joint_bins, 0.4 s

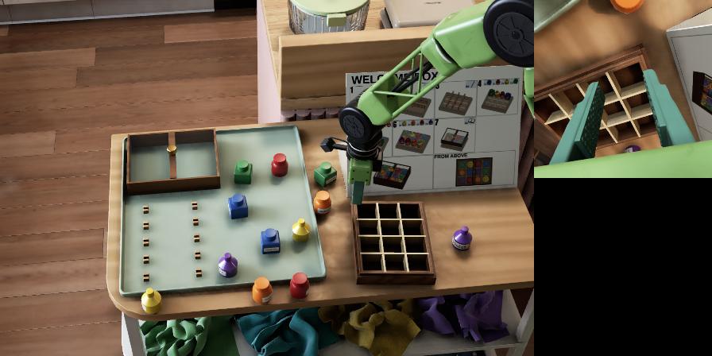R joints 11 33 115 0 32 -32, 743 -137 93, 0 0 -100, 35 -94 0, 44. Torso joints 629. Base. Camera 333 1046 1436, 33 -61 -72, -88 -48 0

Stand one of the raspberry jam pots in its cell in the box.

124 146 84 127 155 163 123 128 128 128 128
